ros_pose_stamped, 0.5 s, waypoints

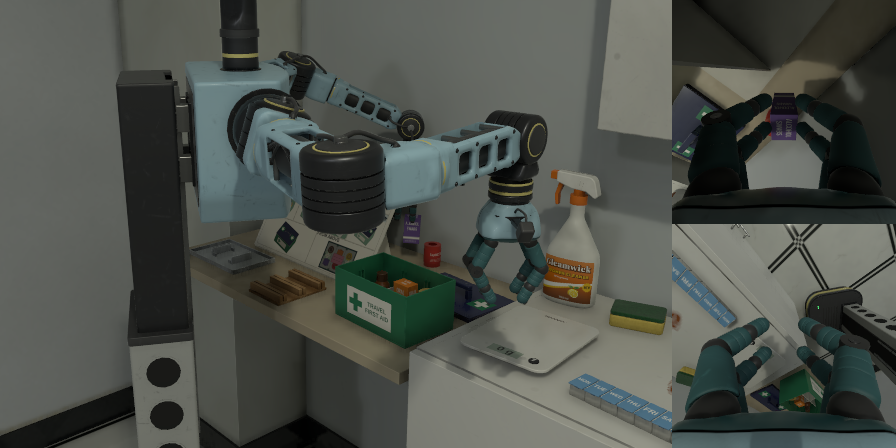R 375 -370 253, 0 -1 -100, -99 17 0, 29, tips 19 -23 131, 19 23 131, -19 23 131, -19 -23 131. L 490 411 125, -3 0 -100, 36 93 -1, 23, tips 19 19 131, 19 -20 131, -19 -22 132, -19 22 132. Base. Camera -83 -1276 669, 22 93 -31, 97 -23 0
right_pose: {position: {x: 0.3747, y: -0.3696, z: 0.2527}, orientation: {x: 0.645, y: -0.765, z: 0.002, w: 0.002}}
right_gripper: {position: 0.0290}
right_thumb: {thumb_x: 0.0186, thumb_y: -0.0226, thumb_z: 0.1309}
right_index: {index_x: 0.0186, index_y: 0.0226, index_z: 0.1307}
right_middle: {middle_x: -0.0186, middle_y: 0.0228, middle_z: 0.1311}
right_ring: {ring_x: -0.0186, ring_y: -0.0226, ring_z: 0.1308}
left_pose: {position: {x: 0.4896, y: 0.4113, z: 0.1249}, orientation: {x: -0.183, y: -0.983, z: 0.003, w: 0.013}}
left_gripper: {position: 0.0228}
left_thumb: {thumb_x: 0.0186, thumb_y: 0.0191, thumb_z: 0.1307}
left_index: {index_x: 0.0186, index_y: -0.0199, index_z: 0.1306}
left_middle: {middle_x: -0.0186, middle_y: -0.0219, middle_z: 0.1321}
left_ring: {ring_x: -0.0186, ring_y: 0.0221, ring_z: 0.1322}
base: {forward: 0.0000, left: 0.0000, turn_left: 0.000}

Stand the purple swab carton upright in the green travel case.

right_pose: {position: {x: 0.3754, y: -0.3701, z: 0.2522}, orientation: {x: 0.645, y: -0.765, z: 0.002, w: 0.002}}
right_gripper: {position: 0.0293}
right_index: {index_x: 0.0186, index_y: 0.0225, index_z: 0.1306}
right_middle: {middle_x: -0.0186, middle_y: 0.0229, middle_z: 0.1311}
right_ring: {ring_x: -0.0186, ring_y: -0.0230, ring_z: 0.1307}
left_pose: {position: {x: 0.5250, y: 0.3211, z: 0.1740}, orientation: {x: -0.510, y: -0.859, z: 0.018, w: 0.038}}
left_gripper: {position: 0.0235}
left_thumb: {thumb_x: 0.0186, thumb_y: 0.0190, thumb_z: 0.1308}
left_index: {index_x: 0.0186, index_y: -0.0205, index_z: 0.1305}
left_middle: {middle_x: -0.0186, middle_y: -0.0118, middle_z: 0.1286}
left_ring: {ring_x: -0.0186, ring_y: 0.0119, ring_z: 0.1288}
base: {forward: -0.0002, left: 0.0001, turn_left: 0.000}
